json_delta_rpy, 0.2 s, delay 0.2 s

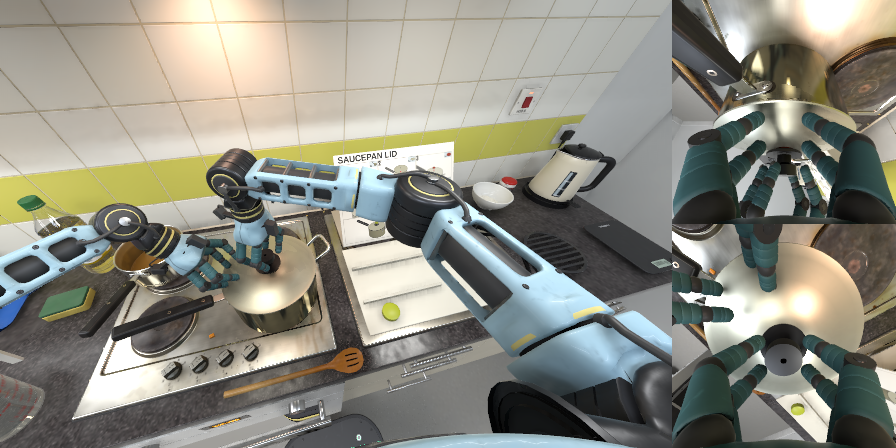R 485 56 195, -1 -1 -100, 82 -57 0, 38, tips 19 -27 131, 19 27 131, -19 27 131, -19 -27 131. L 487 146 166, -2 -57 -82, 100 -4 0, 37, tips 18 26 130, 19 -28 130, -19 -28 131, -19 28 131. Base. Camera 129 -21 621, 68 -19 -71, -26 -97 0

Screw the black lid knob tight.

{"right": {"position": {"x": 0.3, "y": -0.9, "z": 0.0}, "rotation": {"roll": -0.1, "pitch": 0.0, "yaw": 24.9}}, "left": {"grip": 0.37}}
